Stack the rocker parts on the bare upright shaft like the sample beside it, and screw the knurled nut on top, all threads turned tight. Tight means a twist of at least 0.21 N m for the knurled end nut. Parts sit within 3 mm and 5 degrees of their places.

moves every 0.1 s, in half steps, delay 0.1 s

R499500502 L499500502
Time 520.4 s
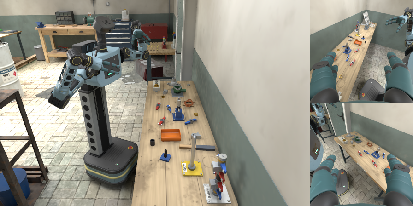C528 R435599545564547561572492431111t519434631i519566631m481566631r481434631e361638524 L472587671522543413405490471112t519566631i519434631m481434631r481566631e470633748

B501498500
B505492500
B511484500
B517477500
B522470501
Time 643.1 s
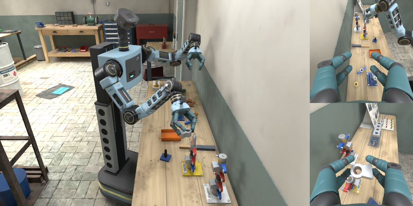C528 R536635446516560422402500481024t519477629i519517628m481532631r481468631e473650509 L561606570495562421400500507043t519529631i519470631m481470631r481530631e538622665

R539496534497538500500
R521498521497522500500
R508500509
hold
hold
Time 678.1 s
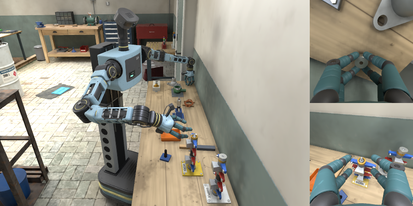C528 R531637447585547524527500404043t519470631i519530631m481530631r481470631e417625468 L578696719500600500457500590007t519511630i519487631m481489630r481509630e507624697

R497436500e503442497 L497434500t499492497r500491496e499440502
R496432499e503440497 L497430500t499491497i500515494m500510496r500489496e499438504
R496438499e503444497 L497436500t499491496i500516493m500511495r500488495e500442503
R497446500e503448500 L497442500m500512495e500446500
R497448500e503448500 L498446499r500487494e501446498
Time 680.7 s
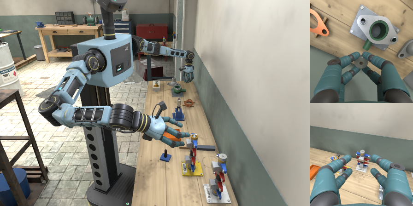C528 R519612395585547523527500404043t519470631i519530631m481530631r481470631e404599412 L566671667500600500457500590004t519509630i519489630m481490630r481509630e494597641

B510444500
B509450499
L499500504500500500500m501511496 B508456499
B507464500
B505474500
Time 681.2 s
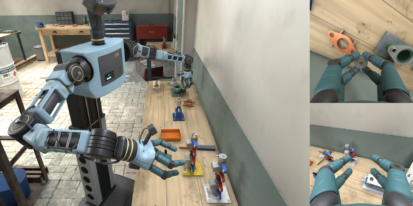C528 R511612366585547524527500404043t519470631i519530631m481530631r481470631e397599386 L560670638500600500457500590004t519509630i519489630m481490630r481509630e488597615

B503483500
hold
hold
hold
hold
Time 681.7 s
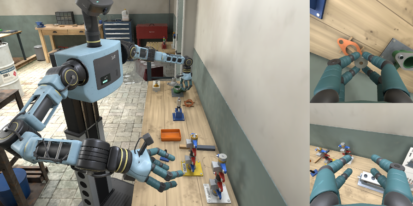C528 R510612361585547523527500404043t519470631i519530631m481530631r481470631e396599382 L558671633500600500457500590004t519509630i519489630m481490630r481509630e487597611

hold
hold
hold
hold
hold
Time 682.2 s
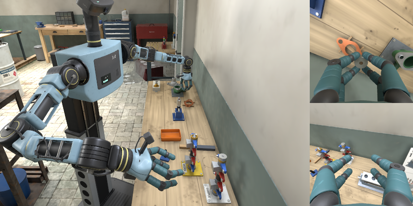C528 R510612360585547523527500404043t519470631i519530631m481530631r481470631e396599382 L558671633500600500457500590004t519509630i519489630m481490630r481509630e487597611

L497474482499492502500
L497452458497484503500
L495440417496468505500i501516492m501511495r501488495
L491444384496454507500
L488456360495444506500
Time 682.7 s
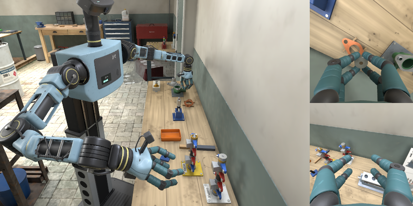C528 R510612361585547523527500404043t519470631i519530631m481530631r481470631e396599382 L559665627499600499450500586004t519509630i519489630m481490630r481509630e485595613

L485464349496440505500
L483472345496438502500
L481472344496436502500
L478476344497436500500
L477476343497438500500
